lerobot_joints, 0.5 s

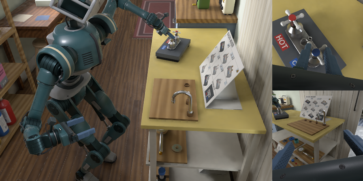R joints -14 35 51 105 124 -93 105, 333 -399 183, 52 85 -7, 84 -50 23, 110. L joints 56 114 -69 123 -130 56 77, 353 589 148, 49 50 -71, 71 -70 -1, 30. Torso joints 335. Base. Camera 899 -1010 952, -37 71 -60, 90 44 -5
{"right_j1.pos": -13.8, "right_j2.pos": 34.6, "right_j3.pos": 51.4, "right_j4.pos": 104.8, "right_j5.pos": 124.2, "right_j6.pos": -93.0, "right_j7.pos": 105.4, "right_grip.pos": 100, "left_j1.pos": 56.4, "left_j2.pos": 113.8, "left_j3.pos": -69.3, "left_j4.pos": 123.2, "left_j5.pos": -130.1, "left_j6.pos": 55.9, "left_j7.pos": 76.8, "left_grip.pos": 27, "t1.pos": 335.2, "forward.pos": 0.0, "left.pos": 0.0, "turn_left.pos": 0.0}

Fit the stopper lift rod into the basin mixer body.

{"right_j1.pos": -13.8, "right_j2.pos": 34.5, "right_j3.pos": 51.4, "right_j4.pos": 104.8, "right_j5.pos": 124.2, "right_j6.pos": -93.1, "right_j7.pos": 105.2, "right_grip.pos": 100, "left_j1.pos": 71.7, "left_j2.pos": 112.1, "left_j3.pos": -79.9, "left_j4.pos": 123.1, "left_j5.pos": -130.9, "left_j6.pos": 60.6, "left_j7.pos": 72.1, "left_grip.pos": 27, "t1.pos": 335.9, "forward.pos": 0.0, "left.pos": 0.0, "turn_left.pos": 0.0}
